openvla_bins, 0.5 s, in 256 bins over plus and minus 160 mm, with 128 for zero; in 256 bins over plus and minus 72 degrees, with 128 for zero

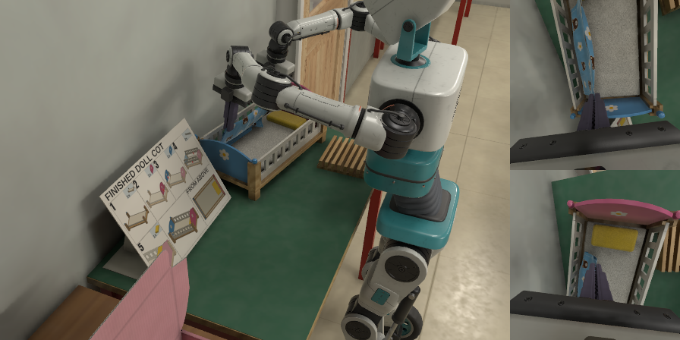R 46 -244 1924, -14 74 65, 80 48 -37, 2. L -85 -141 1778, -15 73 66, 80 49 -36, 2. Base. Camera 1103, 0 -82 -58

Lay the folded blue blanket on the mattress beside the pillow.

164 182 134 120 134 120 7 164 182 136 121 134 119 7 128 128 128
